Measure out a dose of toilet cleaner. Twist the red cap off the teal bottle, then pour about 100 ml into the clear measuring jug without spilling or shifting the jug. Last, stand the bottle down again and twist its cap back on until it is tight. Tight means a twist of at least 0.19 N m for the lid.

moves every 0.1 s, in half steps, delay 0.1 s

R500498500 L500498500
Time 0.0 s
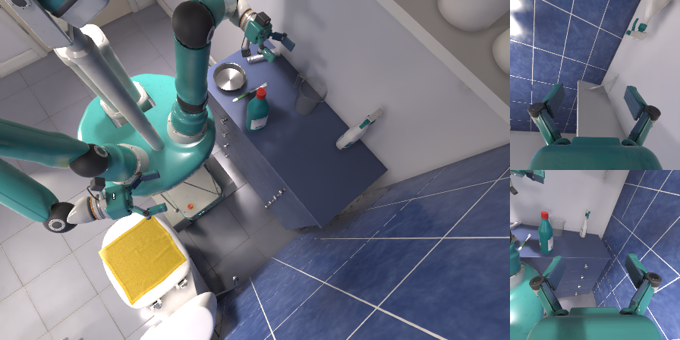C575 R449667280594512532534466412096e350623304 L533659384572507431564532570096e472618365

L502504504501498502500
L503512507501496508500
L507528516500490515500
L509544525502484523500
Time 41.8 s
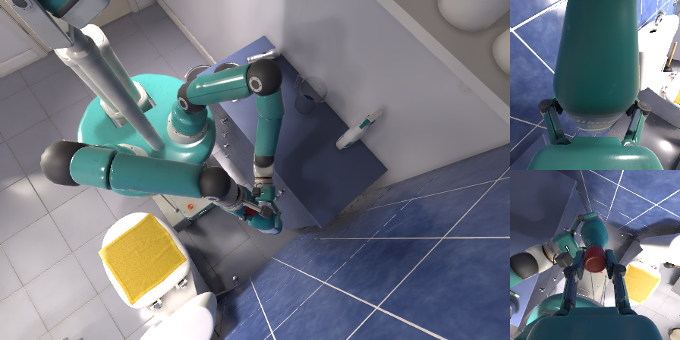C575 R508686269538591487460504408034e414628286 L522721260501527404408539510082e515642351

R503506501
R504514500
R505518498
R504516498504508498500
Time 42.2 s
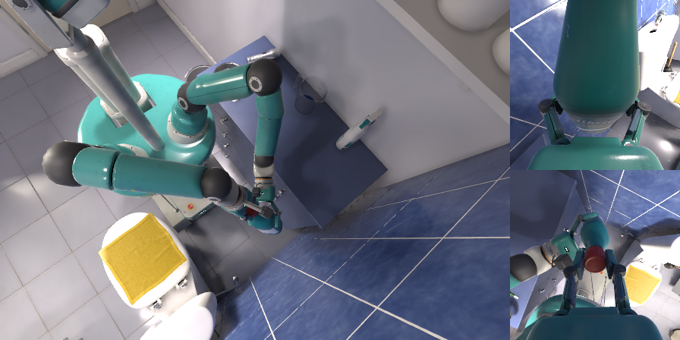C575 R509688269539591487460504409034e415628285 L522721260501527404408539510082e515642351

R503510501516542493500
R501504502532578488500 L498492501
R501502502541596484500
R501502502543602483500
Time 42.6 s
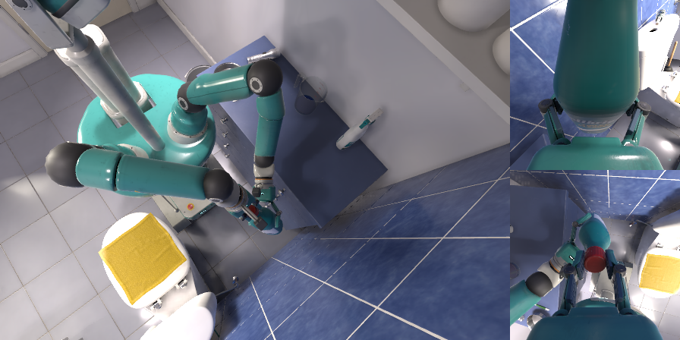C575 R509690268538591486429520432034e416629285 L522722260501527404409539510082e515643350

R501504502543602483500
R501504502543600483500
R503504501543600483500
R501504502543602483500
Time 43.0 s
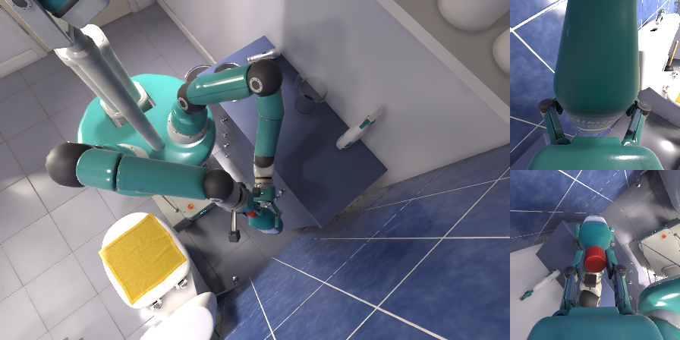C575 R509690268538592487408539507034e416629285 L522722260501527404409540510082e515642350

R501504502542602481500
R501504502542602481500
R503502501543600483500
R502504499541600484500
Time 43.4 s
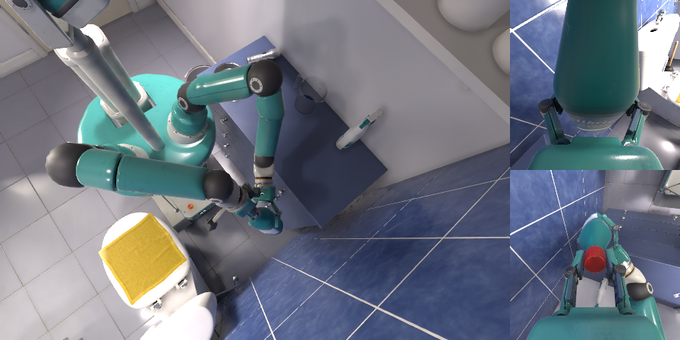C575 R509690268538592487446533577034e416629285 L522722260501526404409540510082e515643350

R502504499540602482500
R501504502540602482500
R501502502541602484500
R501504502539596485500
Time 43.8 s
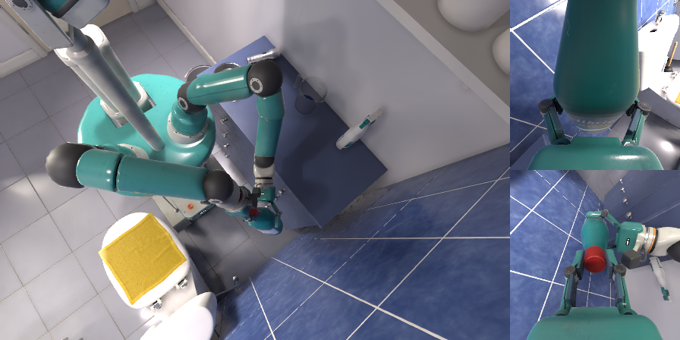C575 R509690268538591487518506598034e416629285 L522722260501526404409540510082e515643350

R500504500524560489500
R500504500509522496500
hold
hold
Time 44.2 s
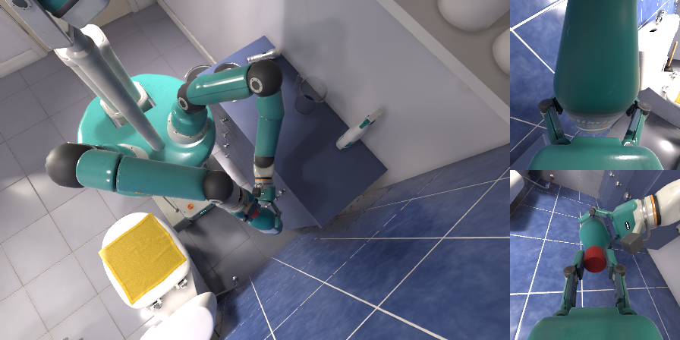C575 R509690268539591487551490585034e416629285 L522722260501527404409539510082e515643350

R501504502497500499507
hold
R501504502500502500530
hold
